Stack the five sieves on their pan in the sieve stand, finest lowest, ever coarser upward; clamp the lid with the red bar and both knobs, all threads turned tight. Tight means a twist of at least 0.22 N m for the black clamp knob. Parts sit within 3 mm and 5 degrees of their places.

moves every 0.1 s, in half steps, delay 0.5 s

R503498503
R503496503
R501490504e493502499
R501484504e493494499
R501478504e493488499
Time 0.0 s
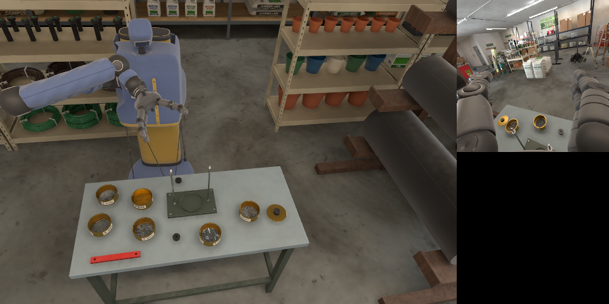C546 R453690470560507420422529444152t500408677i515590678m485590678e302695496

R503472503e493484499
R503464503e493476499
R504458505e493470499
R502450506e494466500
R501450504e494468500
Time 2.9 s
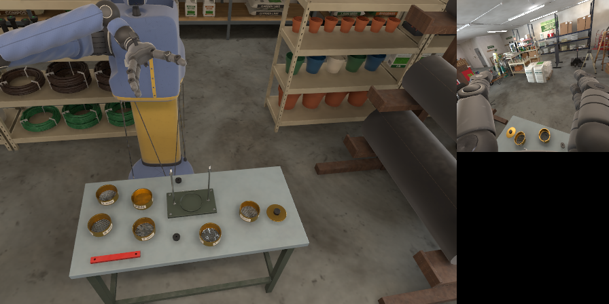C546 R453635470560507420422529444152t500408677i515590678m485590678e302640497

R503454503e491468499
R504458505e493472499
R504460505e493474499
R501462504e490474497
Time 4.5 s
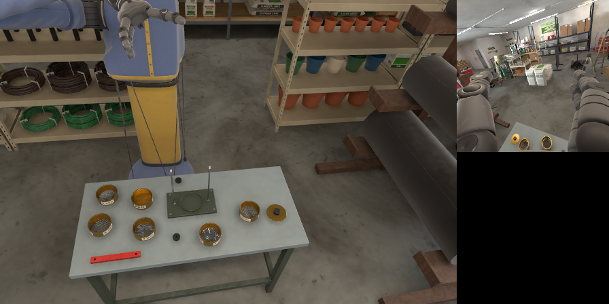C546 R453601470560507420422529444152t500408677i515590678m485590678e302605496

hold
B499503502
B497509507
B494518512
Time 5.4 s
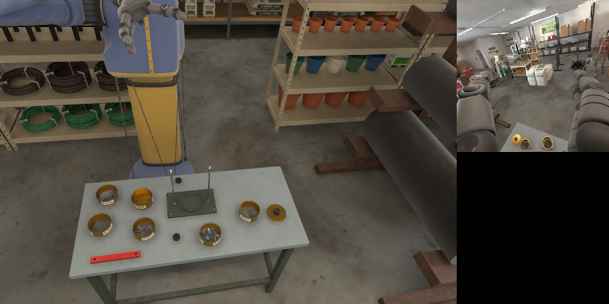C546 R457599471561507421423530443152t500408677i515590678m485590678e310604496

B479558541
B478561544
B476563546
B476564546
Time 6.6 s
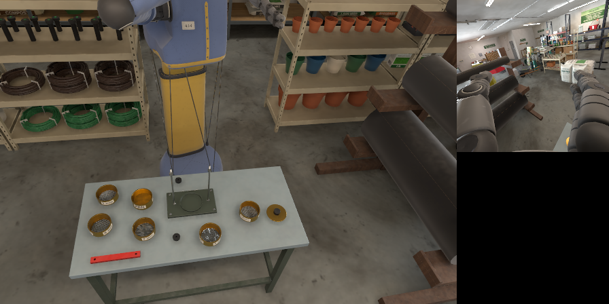C546 R575599544584507446447529421152t500408677i515590678m485590678e429604518

B491527519
B494519513
B497509506
hold
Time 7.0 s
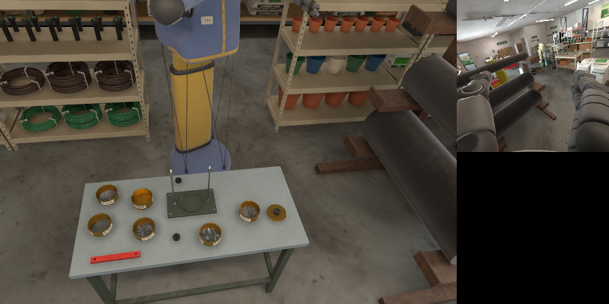C546 R607599576589507456456529415152t500408677i515590678m485590678e463604532

hold
hold
hold
hold
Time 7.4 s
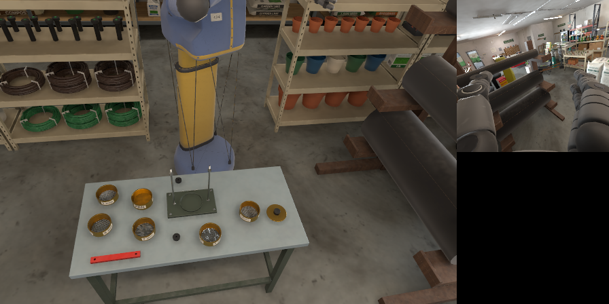C546 R621599592591507460460529413152t500408677i515590678m485590678e476604539

R505512491509502494500
R501530465522504489500
R498548441534504482500
R495558429542504477500
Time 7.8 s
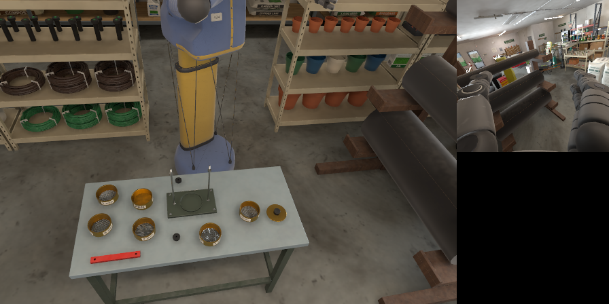C546 R620599590592507460460530413152t500408677i515590678m485590678e476604539

R493566423548506474500
R493568423549506472500
R490568426549508472500
R484568427551508471500
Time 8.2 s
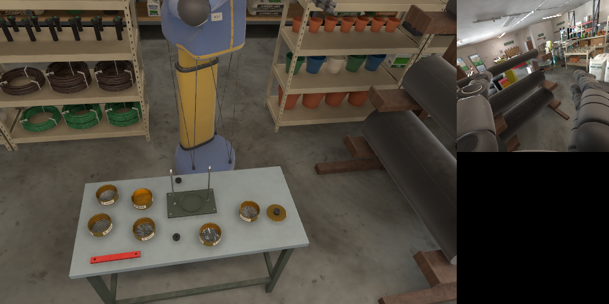C546 R621604586591506460461541418152t500408677i515590678m485590678e472615535

R480570428552508468500e417634492
R473570427551510467500e414624500
R464568426551510467500
R459568430551510467500
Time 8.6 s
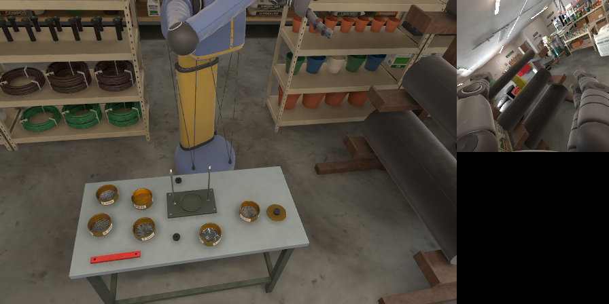C546 R619619567590505457468575442152t500408677i515590678m485590678e461643528

R454568434553512466500
R450564440551514467500
R443564443551516465500
R435560446552516462500
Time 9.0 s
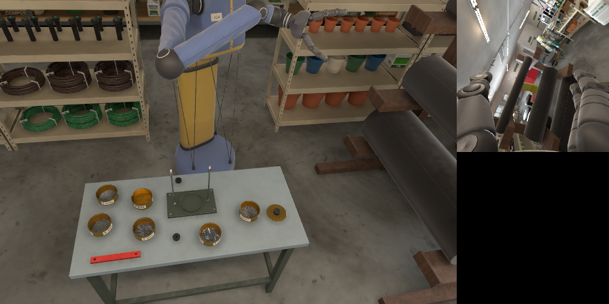C546 R614634550588503452485597479152t500408677i515590678m485590678e446668528

R429560453552518462500
R425556457550520463500e426556532
R422554462549522461500e429552533
R420554467552524458500e432554536
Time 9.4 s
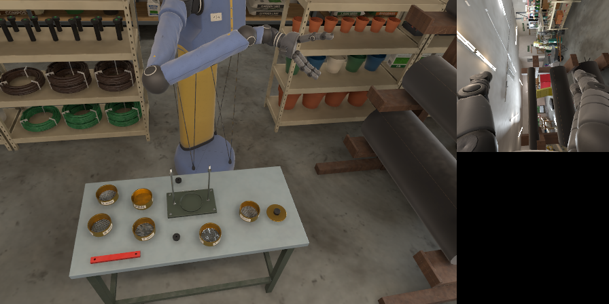C546 R603649534583503445510598520152t500408677i515590678m485590678e430687532

R421556469553526455500e440556539
R420558472556528452500e446560543
R421560476556532445500e452560543
R422562477556534441500
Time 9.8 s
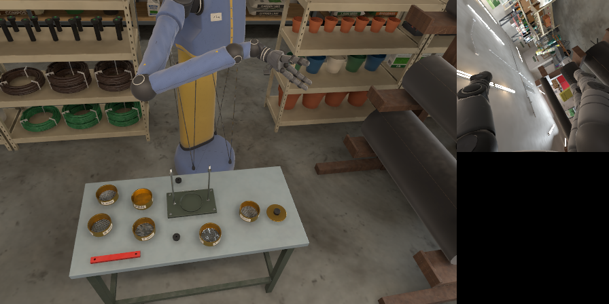C546 R587663522576504435540575552152t500408677i515590678m485590678e415700539

R423566479555534439500
R423566481555534439500
R421566484552532441500e468548543
R419564487545532441500e461538543
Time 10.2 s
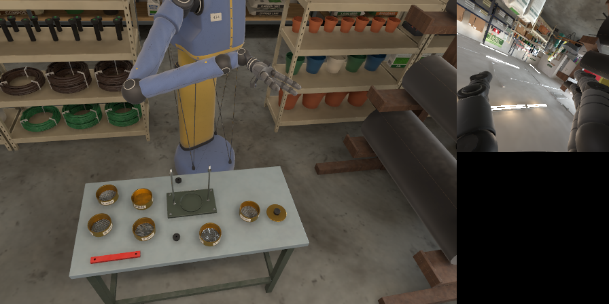C546 R568676515565509425570529565152t500408677i515590678m485590678e403713547

R421560486539530446500
R424558487535528452500
R425554491532526455500
R428550492527524459500
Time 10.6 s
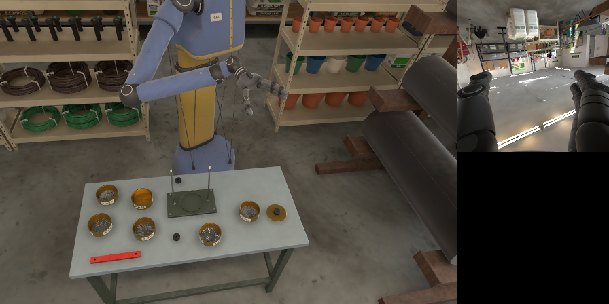C546 R551692510552518417583467545152t500408677i515590678m485590678e396726558

R428550492526522462500
R431550493525522464500
R429550496524522462500
R428550497522522463500
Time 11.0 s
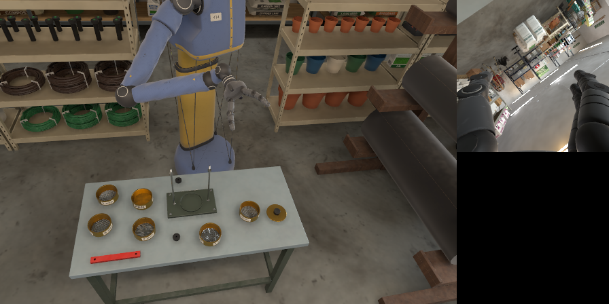C546 R533706506543525413567427513152t500408677i515590678m485590678e385735570

R425550496522522463500
R422552494522522463500
R418556494522522463500
R415556493521524461500
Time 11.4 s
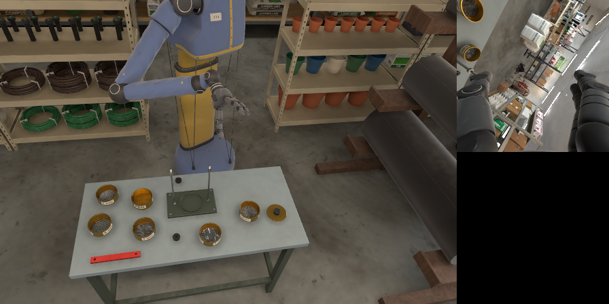C546 R516718504537531412542410487152t500408677i515590678m485590678e372740585

R413556494521524461500e444492574
R413558494521524461500e447490571
R411558493521526461500e454496574
R410558491521526461500e464502577
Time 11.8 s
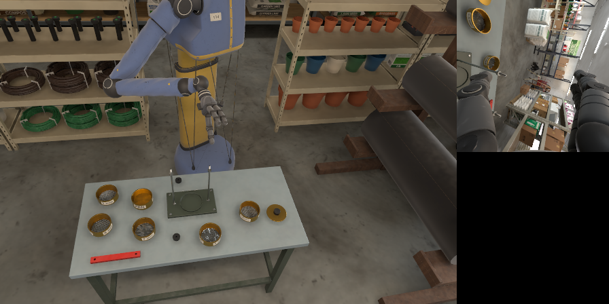C546 R499730502532536412512407466152t500408677i515590678m485590678e359742602

R412556490519526462500e471504574
R410558491518526465500e477506572
R413556492518526465500e484510569
R410558491518528465500e491512568
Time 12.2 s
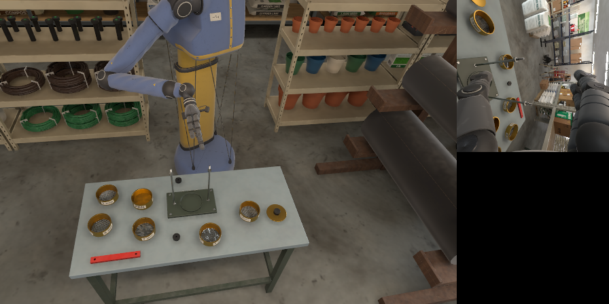C546 R479744499528541413477415452152t500408677i515590678m485590678e348742619

R410558491516528465500e496514564
R412558490516528465500e500518560
R412558490516528465500e506520553
R412560490515528468500e509518548
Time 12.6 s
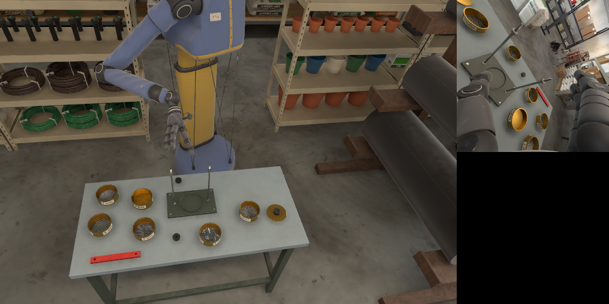C546 R459757496524547415445434449152t500408677i515590678m485590678e343744635

R414560489513528469500e513520542
R418558488513526469500e516522535
R424554487512524471500e517520526
R439548488511520478500e516518517
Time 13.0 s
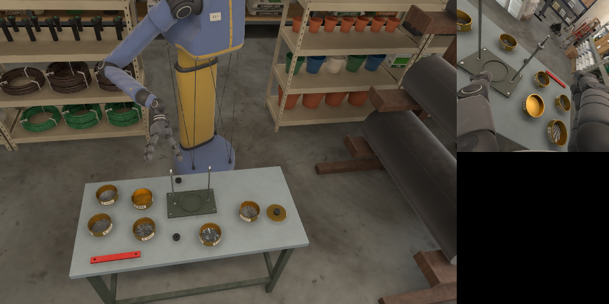C546 R439771494520552417420460456152t500408677i515590678m485590678e343747648

R453542491509516484500e516516509
R467534492504512488500e512514504
R482524492501508493500
R491514495
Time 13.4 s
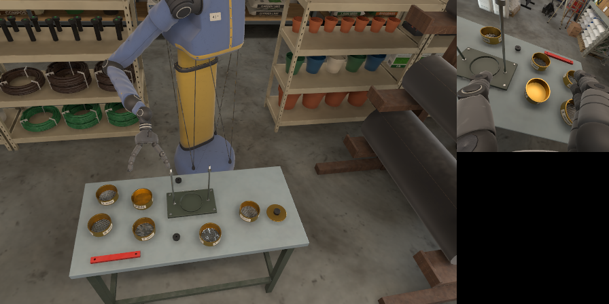C546 R420785490517556419406486470152t500408677i515590678m485590678e346752657

hold
hold
hold
hold
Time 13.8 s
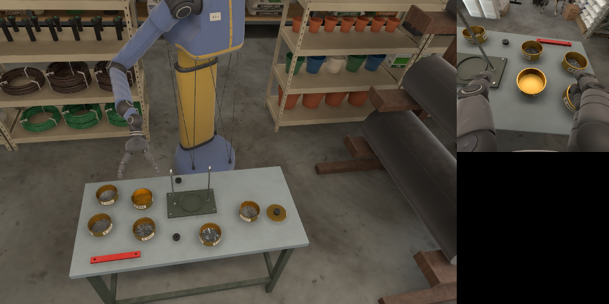C546 R411794488516558420402499480152t500408677i515590678m485590678e349755658

hold
hold
R501494504
R504494505
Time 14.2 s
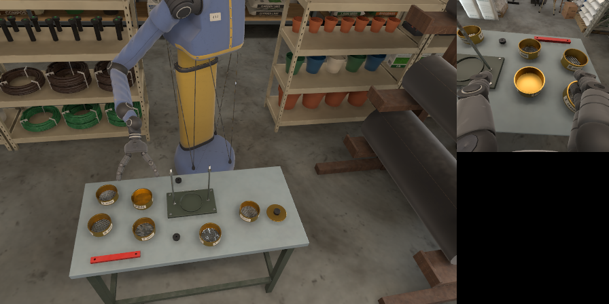C546 R410796487515558420402500481152t500408677i515590678m485590678e349755658

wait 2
R501496502
hold
R501504497t500507500i500493500m500493500
R504524490t500512500i500488500m500488500
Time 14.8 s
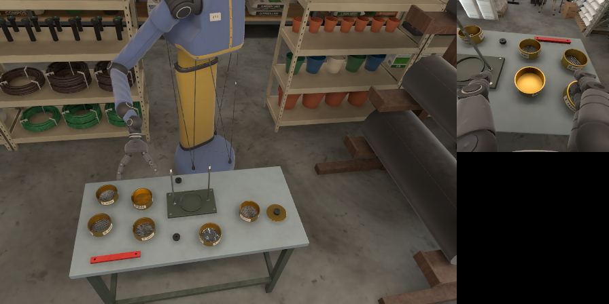C546 R410795487515558420402499481152t500408677i515590678m485590678e350756658

R508546482t500511500i500489500m500489500
R507562475t500509499i500490499m500490499e525518477
R508568471t500507500i500489500m500489500e526518473
R506568472500502500500t500506500i500489500m500489500e527520472
R507560475t500506500i500488500m500488500
R505548481500500500500t500507500i500489500m500489500
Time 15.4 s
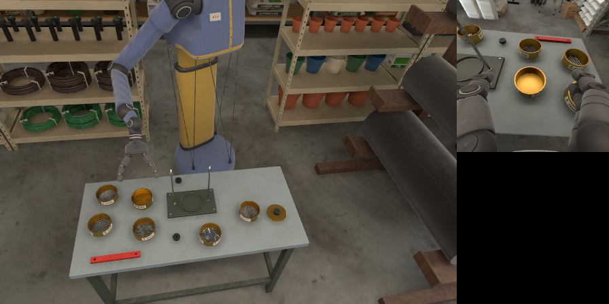C546 R411799485515558420402499481141t500417677i515581679m485581679e352758657

R505536485t500507500i500489500m500489500
R502526488t500508500i500490500m500490500
R501514493t500509500i500495500m500495500
Rt500501500i500500499m500500499
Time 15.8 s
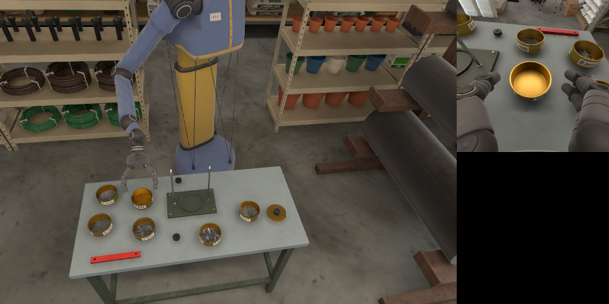C546 R412815479515559420402500482119t500426677i515568678m485568678e358762652

Rt500503501i500496500m500496500
Rt500509501i500490500m500491500
Rt500515501i500486500m500487500
Rt500515500
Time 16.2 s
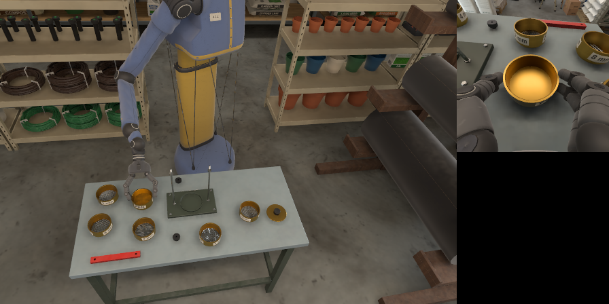C546 R413823475515558420402500481100t500434677i515557678m485556678e362764649

Rt500520499i500484499m500484499
Ri500484499
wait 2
R506478504e492492497
R514458509e490492497
R535448516500502500500e499500503
R554454528500504500500e512510508
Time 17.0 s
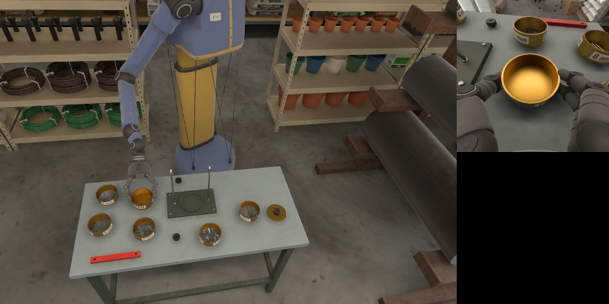C546 R413823475515559420402500481097t500435677i515555678m485554678e362764649

R575462537500504500500e523518514
R589476544498504501500e533526517
R591486545498506501500e540530519
R590490548500508500500e544530519
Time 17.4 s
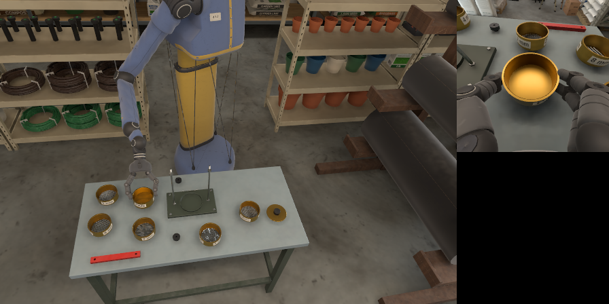C546 R417817476514559420402500482096t500436677i515555678m485553678e361764649

R585490546499508498500e543530515
R583490540497508499500e544528508
R582492521498506501500e549528489
R588494504500504500500e557528471
